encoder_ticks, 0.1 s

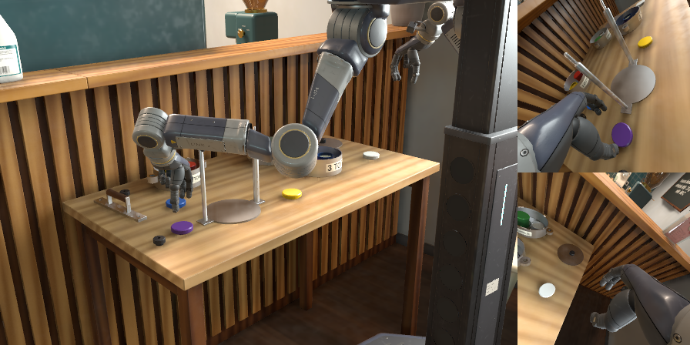R joints 77 42 -54 125 45 -103 10, 400 -318 256, 0 0 -100, 100 0 0, 53, tips 15 13 124, 24 81 125, 6 81 125, -10 40 66, -22 39 59. L joints 99 46 -57 66 75 -94 -88, 315 542 80, 1 0 -100, -74 68 0, 66, tips 15 -6 125, 24 -87 125, 6 -87 125, -9 -40 66, -21 -39 59. Torso joints 621. Base. Camera -787 1049 579, 78 -52 -34, -56 -83 -2
2921,2524,1435,3473,2563,880,2166,53,15,13,124,24,81,125,6,81,125,-10,40,66,-22,39,59,3170,2575,1399,2802,2899,979,1047,66,15,-6,125,24,-87,125,6,-87,125,-9,-40,66,-21,-39,59,621,0,0,2048

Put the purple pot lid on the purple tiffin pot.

2921,2524,1435,3473,2562,880,2166,53,15,13,124,24,81,125,6,80,125,-10,40,66,-22,39,59,3173,2583,1400,2787,2902,966,1026,66,15,-7,125,24,-88,125,6,-87,125,-9,-40,66,-21,-39,59,621,0,0,2048
